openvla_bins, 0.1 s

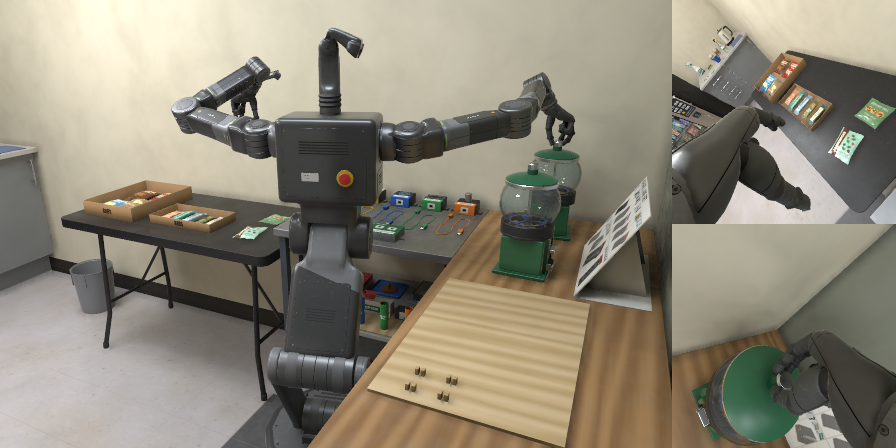R 775 -289 1897, 2 94 33, 99 -7 14, 19, tips 14 28 124, 24 59 125, 6 66 125, -10 40 60, -21 40 54. L -337 -391 2068, 2 94 34, 70 23 -68, 96, tips 15 12 123, 24 -104 125, 6 -106 125, -10 -40 66, -21 -39 60. Base. Camera 718, -2 -94 -33

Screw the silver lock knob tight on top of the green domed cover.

128 128 128 128 137 131 9 128 131 127 128 127 127 128 127 127 128 129 127 128 128 128 128 128 128 128 128 128 255 128 128 128 128 128 128 128 128 128 128 128 128 128 128 128 128 128 128
